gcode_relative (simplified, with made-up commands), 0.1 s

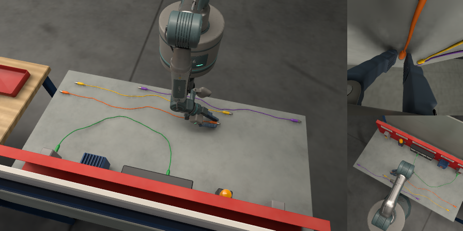R 463 78 880, 11 77 -63, -94 29 19, 20. Base. Camera 1013 -211 1917, -50 7 -86, 10 100 2

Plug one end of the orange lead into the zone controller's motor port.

G91 G1 X0.4 Y-0.1 Z0.0 A-0.2 B0.1 C-0.2 S20.7
